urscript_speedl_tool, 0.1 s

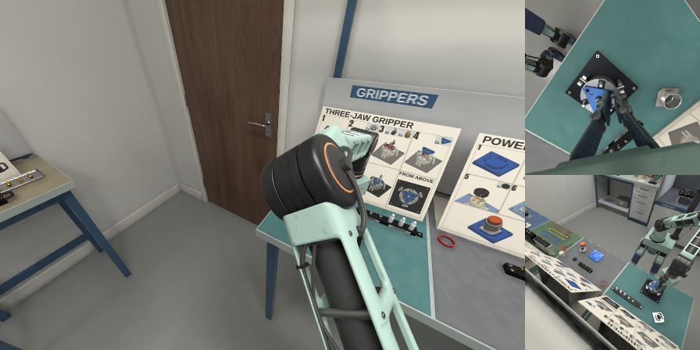R 259 521 478, 1 100 1, -42 0 91, 9. Base. Camera 605, 0 59 81, 100 0 0

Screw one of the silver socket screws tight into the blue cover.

speedl(in_tool([0.004, 0.008, 0.003, -0.06, -0.04, 0.69]), a=5)
rq_move(255)
set_base([0.000, 0.000, 0.00])
